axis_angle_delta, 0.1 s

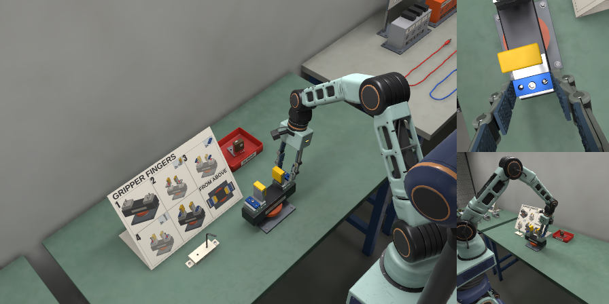R 537 -76 155, -1 27 -96, 100 0 -1, 49. Base. Camera -176 749 1426, 53 -43 -73, -68 -73 -6

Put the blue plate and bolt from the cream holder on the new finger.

position: 0.0 0.0 -0.4; gripper: 4.0
